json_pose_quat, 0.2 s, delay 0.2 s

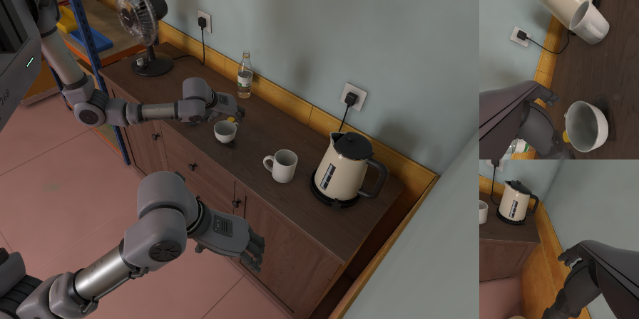R 506 -274 291, 0 0 -100, 100 0 0, 96, tips 15 -12 123, 26 105 124, 5 106 125, -16 106 122, -40 102 103. L 511 343 103, -3 42 -91, -100 -8 0, 96, tips 15 12 123, 26 -105 124, 5 -106 125, -11 -40 66, -27 -38 59. Base. Camera 493 -582 907, 6 67 -74, 100 -4 4
{"right": {"position": [0.506, -0.274, 0.291], "rotation": [0.000, 0.707, 0.707, 0.000], "gripper": 0.096, "thumb": [0.015, -0.012, 0.123], "index": [0.026, 0.105, 0.124], "middle": [0.005, 0.106, 0.125], "ring": [-0.016, 0.106, 0.122], "little": [-0.040, 0.102, 0.103]}, "left": {"position": [0.511, 0.343, 0.103], "rotation": [0.148, -0.716, 0.663, 0.160], "gripper": 0.096, "thumb": [0.015, 0.012, 0.123], "index": [0.026, -0.105, 0.124], "middle": [0.005, -0.106, 0.125], "ring": [-0.011, -0.040, 0.066], "little": [-0.027, -0.038, 0.059]}, "base": [0.000, 0.000, 0.000]}

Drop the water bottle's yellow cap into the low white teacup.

{"left": {"position": [0.517, 0.363, 0.120], "rotation": [0.130, -0.721, 0.667, 0.136], "gripper": 0.090, "thumb": [0.015, 0.004, 0.124], "index": [0.025, -0.097, 0.126], "middle": [0.005, -0.098, 0.125], "ring": [-0.012, -0.040, 0.066]}}
